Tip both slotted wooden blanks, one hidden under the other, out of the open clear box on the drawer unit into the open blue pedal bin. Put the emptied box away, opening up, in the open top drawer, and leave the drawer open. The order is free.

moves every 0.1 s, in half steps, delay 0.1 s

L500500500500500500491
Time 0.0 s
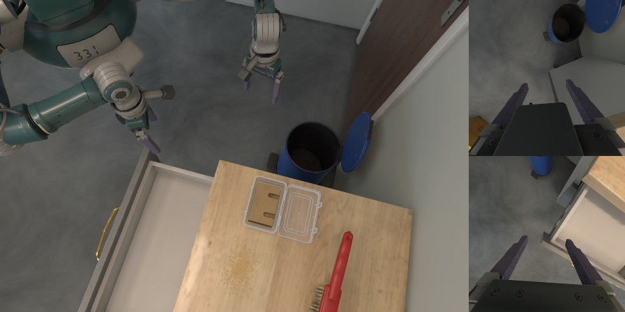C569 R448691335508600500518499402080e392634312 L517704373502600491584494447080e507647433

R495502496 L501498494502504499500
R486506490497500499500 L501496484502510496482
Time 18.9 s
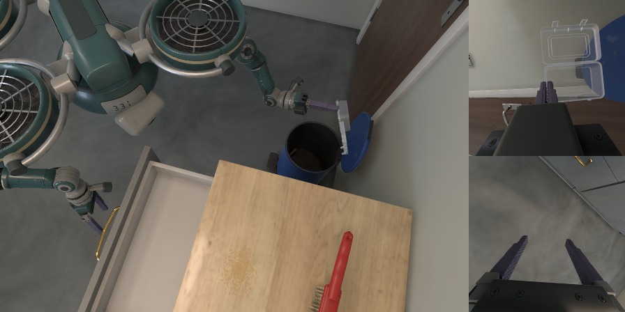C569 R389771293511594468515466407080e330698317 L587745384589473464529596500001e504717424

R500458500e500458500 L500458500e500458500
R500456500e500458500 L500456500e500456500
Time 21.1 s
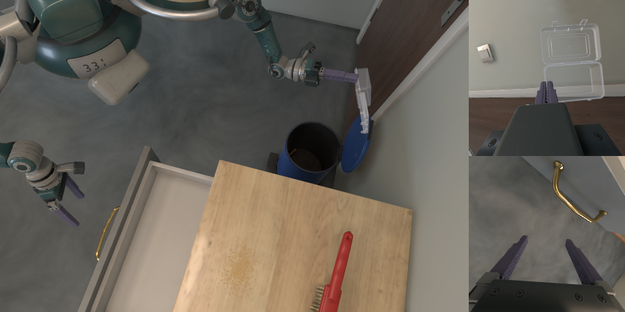C569 R390726293511594468515466407080e330652317 L587699384589473464529596500001e504672424

R500464500e500462500 L500462500e499462498
R500464500e502460499 L500464500e498462497
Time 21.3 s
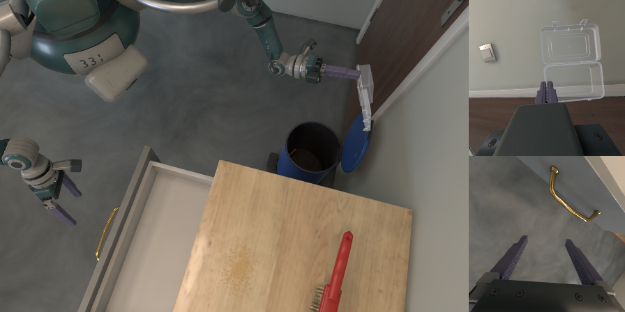C569 R389721293511594468515466407080e330648317 L587695384589473464529596500001e504668424

R500468500e502462499 L500468500e497466495
R500474500e502466499 L500474500e495474493
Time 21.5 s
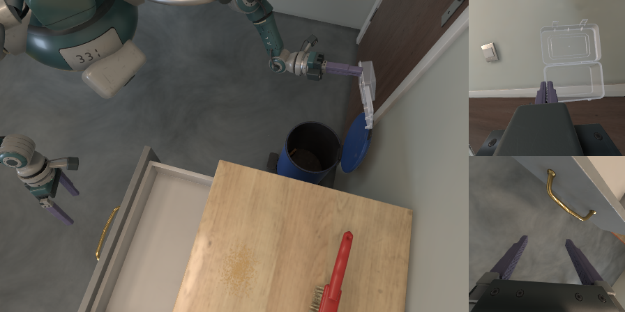C569 R389718293511594468515466407080e330644317 L587691384589473464529596500001e504664424

R500480500e502476499 L500482500e497480495
R500488500 L500488500e498488497
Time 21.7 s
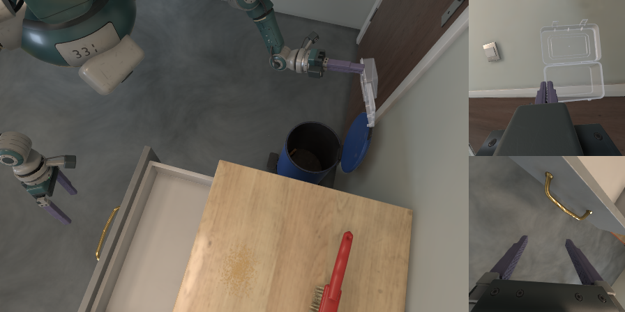C569 R390715293511594468515466407080e330640317 L587688384589473464529596500001e504661423

hold
hold
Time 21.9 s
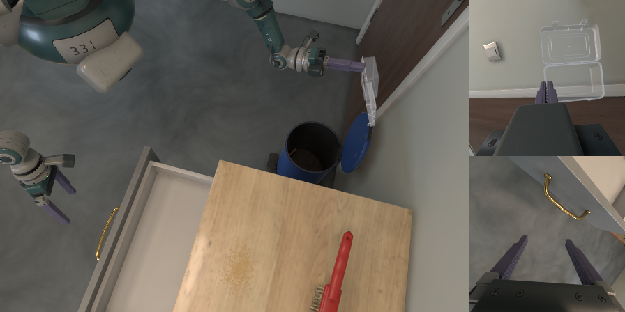C569 R390714293511594468515466407080e331639316 L587687384589473464529596500001e504660423

hold
hold
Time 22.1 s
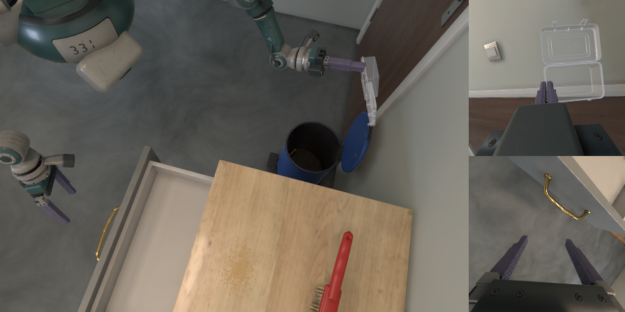C569 R389714293511594468515466407080e331638316 L587687384589473464529596500001e503660423

L497496492497500502500
R500498500 L493494486493500507500
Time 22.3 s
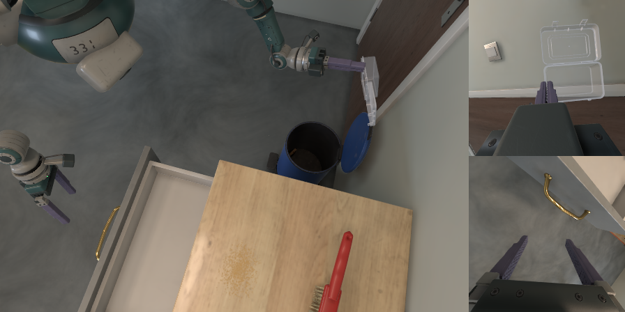C569 R390714293511594468515466407080e331638316 L587687384589473464529596500001e504660423

L485490471486500512500
L479484456482502517500
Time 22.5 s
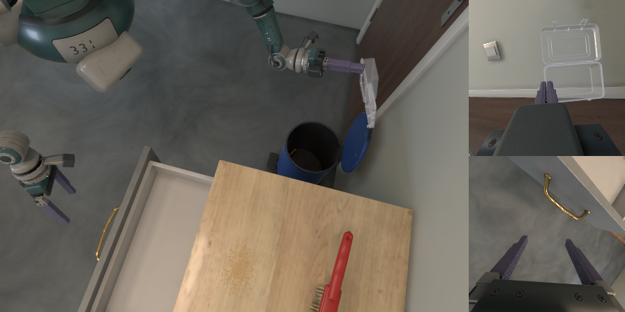C569 R389713293511594468515466407080e331638316 L586686382590475465526597497001e504658423

L470480438477502523500
L462478424475502527500
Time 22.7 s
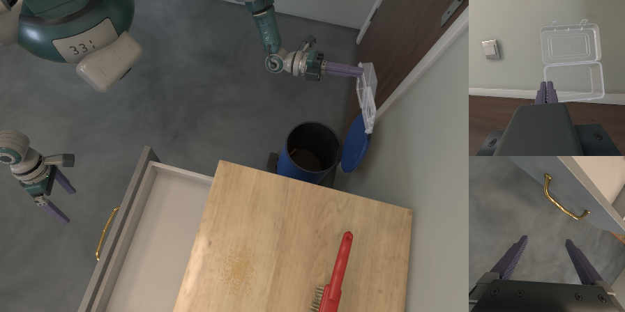C569 R389713293511594468515466407080e331638316 L583685376592479466519598490001e505656424

L456476414476502529500
L452476405479504529500
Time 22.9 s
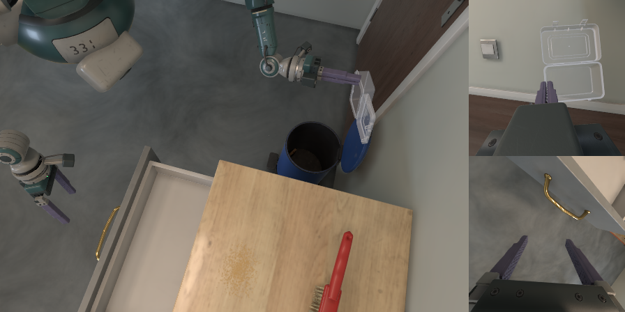C569 R390713293511594468515466407080e331638316 L579683368593485468509598481001e506654425

L448476402483504528500
L444476400486504529500
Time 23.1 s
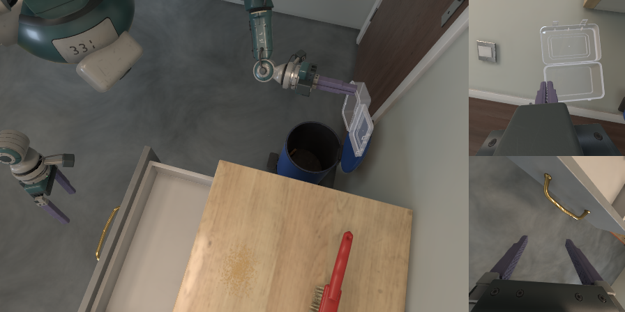C569 R390713293511594468515466407080e331638316 L574680359594493468498597474001e507652423

L440472405488504532500
L437468408488506532500
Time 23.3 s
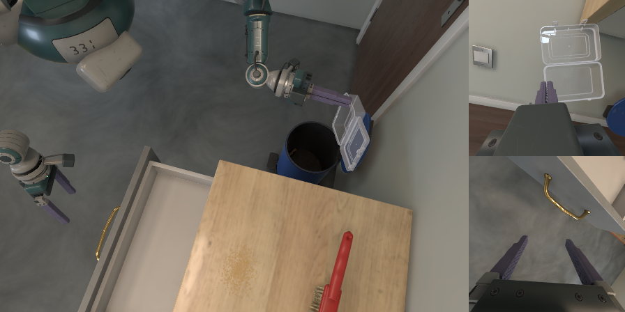C569 R389713293511594467515466407080e331638316 L568678349594502467488595470001e507652419

L434464414489508534500e506484455
L429458418489508534500
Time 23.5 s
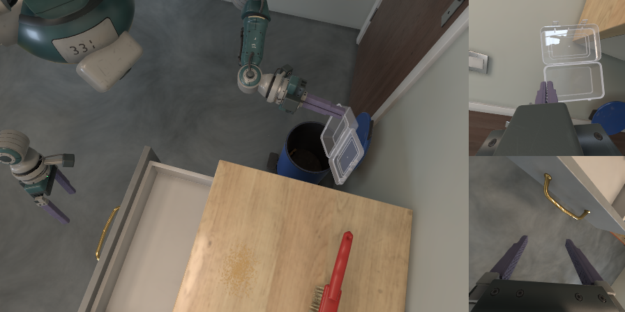C569 R390713293511594467515466407080e331638316 L562674339593511465476591467001e507652415

L424454421492510534500
L424458424494512533500
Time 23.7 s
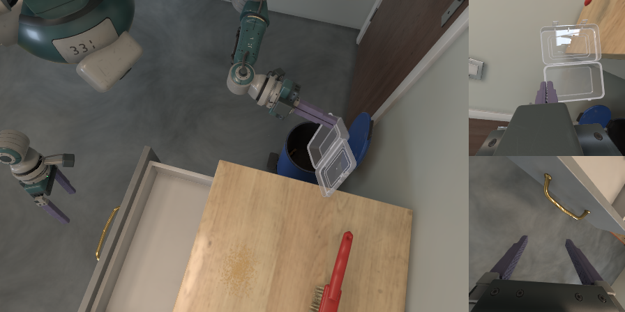C569 R390713293511594468515466407080e331638317 L554670331590522462464586464001e508650410

L422462425494514533500
L419468427497516534500
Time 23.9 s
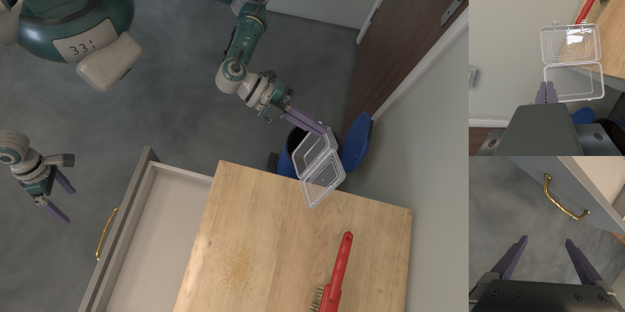C569 R389713293511594467515466407080e331638317 L546665323585531457452580465001e508649405

L418482433499518534500
L418496440504518534500
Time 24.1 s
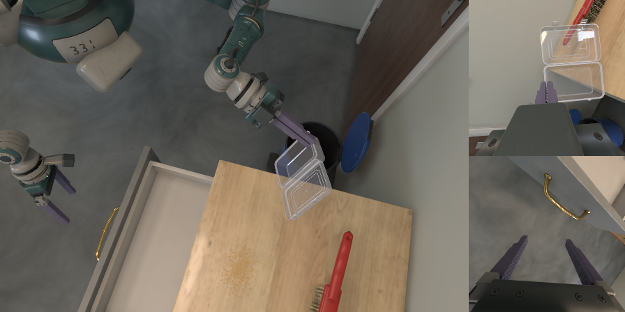C569 R390713293511594467515466407080e331638317 L538662316578541452441573467001e507648399

L419510449509516535500
L417522457512516535500e482486452
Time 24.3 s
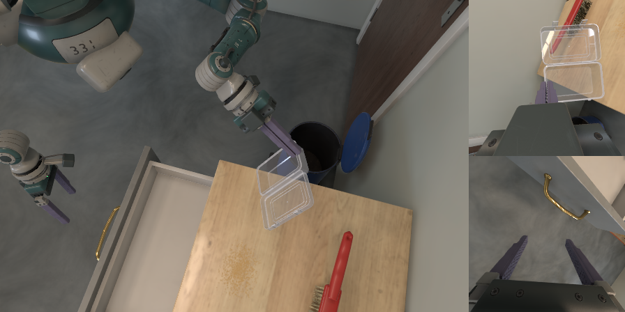C569 R390713293511594467515466407080e331638317 L529663310569551449430566472001e505647393

L419532466514516534500
L419536470515516533500
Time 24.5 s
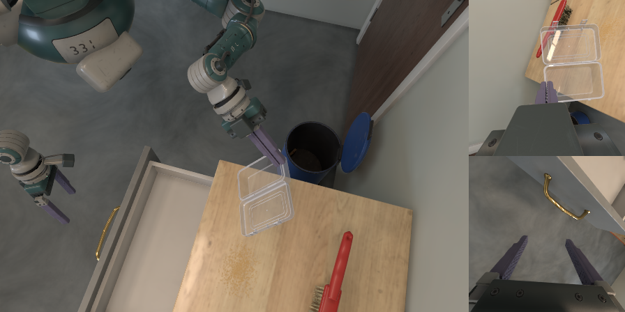C569 R389713293511594467515466407080e331638317 L521665306559562448421558479001e503645388

L418538476515516533500
L418536479514518531500
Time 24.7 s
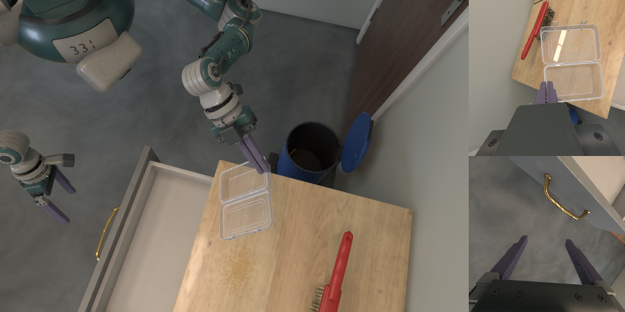C569 R390713293511594468515466407080e331638317 L512669303548571449414549487001e501645384

L417530484514518531500
L413526487514520531500
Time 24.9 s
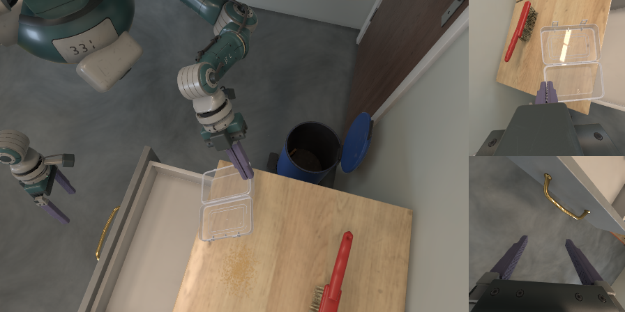C569 R389713293511594468515466407080e331638317 L504673301537578450408540495001e499645381

L412522488514520531500
L411522491514520531500
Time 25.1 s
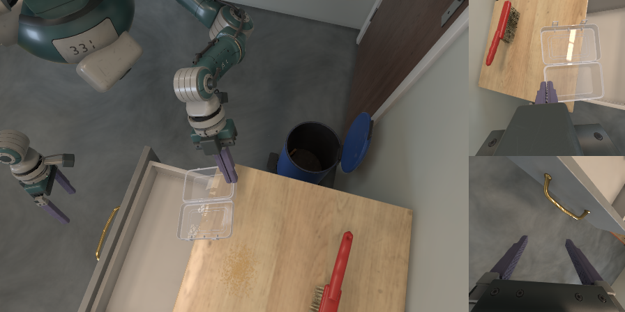C569 R390713293511594468515466407080e331638316 L495675300524584452405530503001e496646378

L411522498514522531500
L417526503513520530500
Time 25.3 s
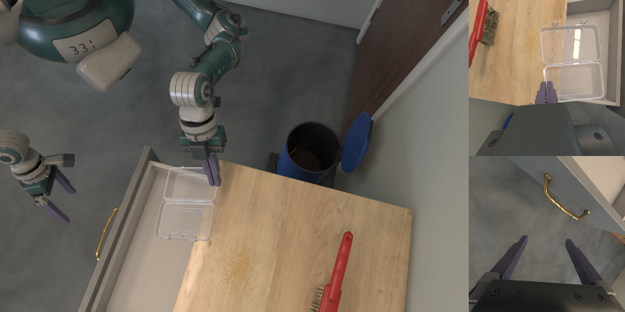C569 R389713293511594468515466407080e331638316 L486677299511589455402518512001e494646375

L427538506514518527500
L437552507510514522500
